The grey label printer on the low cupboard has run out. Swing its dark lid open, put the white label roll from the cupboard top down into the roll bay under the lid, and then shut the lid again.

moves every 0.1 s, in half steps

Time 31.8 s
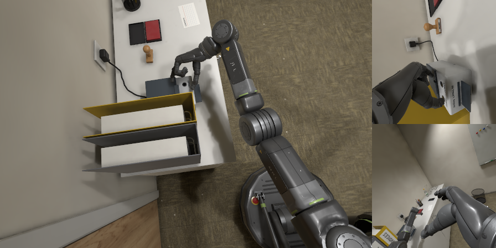C575 R642589309405531507499477597096t515488623i521606624m504606625r487607622l472604602e741638284 L485673332474563427592493461045t515494624i512413625m506457574r490460566l479461559e544649284

Li508500501
L499514497t500503500i508497501
L502494497t500509500i509490501
L509470501t500511500i510486500
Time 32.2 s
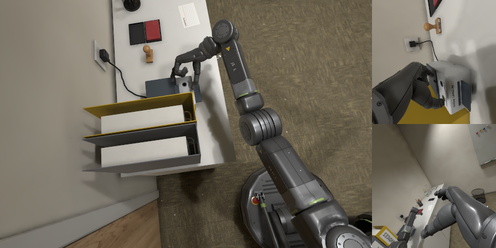C575 R642589309405531507500477597096t515488623i521606624m504606625r487607622l472604602e741638284 L485673332474563427592492461049t515498625i514410626m506457574r490460566l479461559e544649284

L527444510i510485499
L547426519i504491499
L569426525i495501500
L577444528i493505501
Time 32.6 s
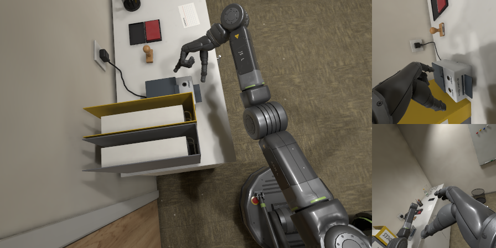C575 R642589309405532507500477597096t515488623i521606624m504606625r487607622l472604602e741638284 L494661336475563427591489460064t515506624i521397625m506457574r490460566l479461559e548642288

L572462529i494503500
L559476523
L533488512i499498499
L512496500
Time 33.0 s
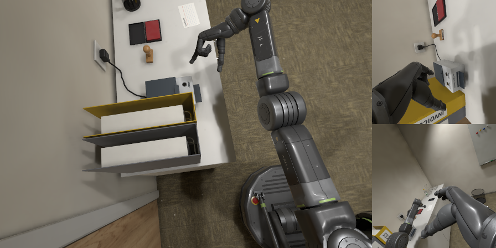C575 R642589309405531507500477597096t515488623i521606624m504606625r487607622l472604602e741638284 L506656341475563426591489460060t515506624i515405627m506457574r490460566l479461559e554633291

hold
hold
hold
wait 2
L498502496
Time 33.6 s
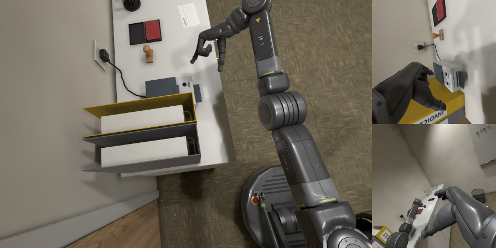C575 R642589309405531507499477597096t515488623i521606624m504606625r487607622l472604602e741638284 L506656341476563426591489460060t515506624i515405627m506457574r490460566l479461559e554633291

hold
hold
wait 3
L499498497
hold
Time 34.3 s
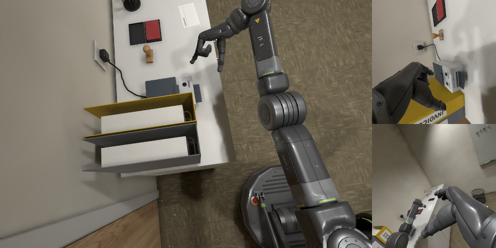C575 R642589309405531507499477597096t515488623i521606624m504606625r487607622l472604602e741638284 L505656341476563426591489460060t515506624i515405627m506457574r490460566l479461559e554633291

hold
hold
hold
hold
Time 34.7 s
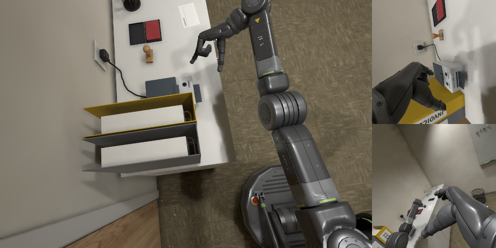C575 R642589309405531507499477597096t515488623i521606624m504606625r487607622l472604602e741638284 L505656341476563426591489460060t515506624i515405627m506457574r490460566l479461559e554633291

hold
hold
hold
hold
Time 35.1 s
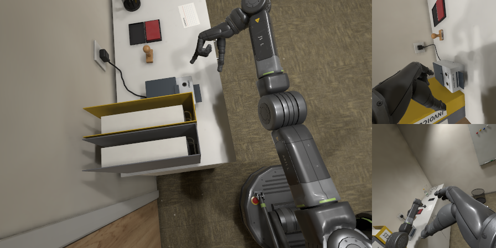C575 R642589309405531507499477597096t515488623i521606624m504606625r487607622l472604602e741638284 L505656341476563426591489460060t515506624i515405627m506457574r490460566l479461559e554633291

done
